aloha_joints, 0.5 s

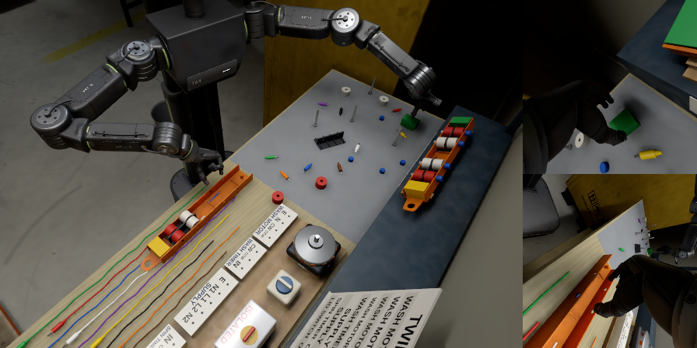R joints 75 73 -81 128 93 -51 -65, 430 -184 939, 49 0 -87, -25 96 -14, 30, tips 13 10 105, 12 68 105, 5 36 62, -9 34 56, -18 33 50. L joints 101 43 -129 42 83 -79 100, 590 561 940, 1 -1 -100, 16 -99 2, 52, tips 13 -7 105, 20 -71 105, 5 -71 105, -8 -34 55, -17 -33 50. Torso joints 691. Base. Camera 1012 -421 1748, -50 35 -79, 57 82 1
[1.761, 0.753, -2.256, 0.738, 1.444, -1.378, 1.751, 0.64, 0.013, -0.007, 0.105, 0.020, -0.071, 0.105, 0.005, -0.071, 0.105, -0.008, -0.034, 0.055, -0.017, -0.033, 0.050, 1.316, 1.271, -1.422, 2.233, 1.629, -0.887, -1.132, 0.37, 0.013, 0.010, 0.105, 0.012, 0.068, 0.105, 0.005, 0.036, 0.062, -0.009, 0.034, 0.056, -0.018, 0.033, 0.050, 0.691, 0.000, 0.000, 0.000]

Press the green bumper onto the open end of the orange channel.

[1.737, 0.755, -2.261, 0.736, 1.438, -1.396, 1.796, 0.65, 0.013, -0.007, 0.105, 0.020, -0.072, 0.105, 0.005, -0.071, 0.105, -0.008, -0.034, 0.055, -0.018, -0.033, 0.050, 1.316, 1.271, -1.422, 2.233, 1.629, -0.887, -1.132, 0.37, 0.013, 0.009, 0.105, 0.012, 0.069, 0.105, 0.005, 0.036, 0.061, -0.009, 0.034, 0.056, -0.017, 0.033, 0.050, 0.691, 0.000, 0.000, 0.000]
